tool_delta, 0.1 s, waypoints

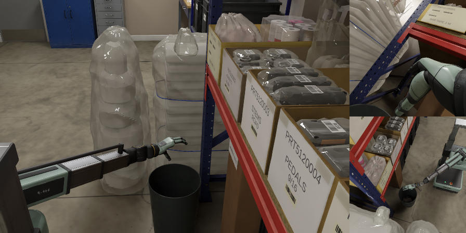R 13 940 1365, 58 73 37, 61 -69 40, 96, tips 15 -12 123, 21 104 125, 3 106 126, -13 107 122. Camera 1550, 0 48 88, 100 -1 0

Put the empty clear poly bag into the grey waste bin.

R501508489496500500500t500501500i500502499m500500500r500500500
